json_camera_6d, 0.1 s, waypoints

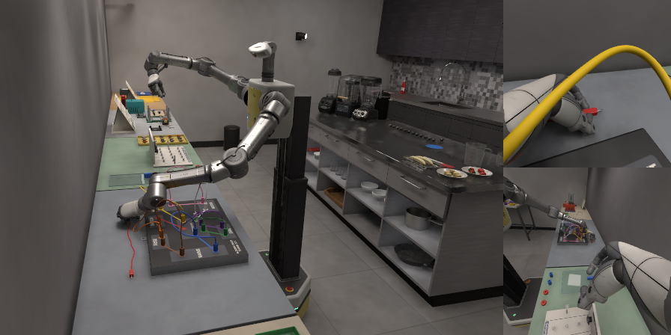R -527 -421 2246, 41 88 23, -13 31 -94, 14, tips 16 29 122, 18 73 123, 7 47 80, -11 44 71. L -530 222 1643, -22 56 80, 95 -7 31, 0, tips 18 -39 122, 19 -63 122, 7 -48 68, -11 -47 60. Base. Camera 759, 4 -95 -32
{"right": {"position": [-0.527, -0.421, 2.246], "rotation": [0.904, -0.357, -0.237, -0.127, 0.305, -0.944], "gripper": 0.014, "thumb": [0.016, 0.029, 0.122], "index": [0.018, 0.073, 0.123], "middle": [0.007, 0.047, 0.080], "ring": [-0.011, 0.044, 0.071]}, "left": {"position": [-0.530, 0.222, 1.643], "rotation": [-0.230, -0.824, 0.518, 0.947, -0.068, 0.313], "gripper": 0.000, "thumb": [0.018, -0.039, 0.122], "index": [0.019, -0.063, 0.122], "middle": [0.007, -0.048, 0.068], "ring": [-0.011, -0.047, 0.060]}, "base": [0.000, 0.000, 0.000]}

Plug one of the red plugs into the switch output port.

{"right": {"position": [-0.527, -0.421, 2.246], "rotation": [0.904, -0.357, -0.237, -0.127, 0.305, -0.944], "gripper": 0.014, "thumb": [0.016, 0.029, 0.122], "index": [0.017, 0.073, 0.123], "middle": [0.007, 0.047, 0.080], "ring": [-0.011, 0.043, 0.071]}, "left": {"position": [-0.519, 0.178, 1.625], "rotation": [-0.189, -0.778, 0.599, 0.966, -0.039, 0.254], "gripper": 0.000, "thumb": [0.022, -0.069, 0.105], "index": [0.025, -0.036, 0.103], "middle": [0.007, -0.048, 0.068], "ring": [-0.011, -0.047, 0.060]}, "base": [0.001, 0.001, 0.000]}
